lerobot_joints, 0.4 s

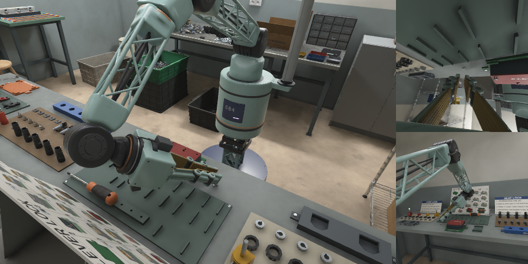R joints -2 63 67 33 100 28, 786 210 905, -68 51 -52, -59 -81 -2, 17. Torso joints 69. Base. Camera 1243 420 1386, -72 -41 -56, -52 85 5
{"j1.pos": -2.1, "j2.pos": 63.1, "j3.pos": 67.3, "j4.pos": 33.1, "j5.pos": 99.7, "j6.pos": 27.9, "grip.pos": 10, "t1.pos": 69.0, "forward.pos": 0.0, "left.pos": 0.0, "turn_left.pos": 0.0}

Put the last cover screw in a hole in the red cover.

{"j1.pos": -1.9, "j2.pos": 64.2, "j3.pos": 66.7, "j4.pos": 33.8, "j5.pos": 100.4, "j6.pos": 29.2, "grip.pos": 10, "t1.pos": 69.1, "forward.pos": 0.0, "left.pos": 0.0, "turn_left.pos": 0.0}
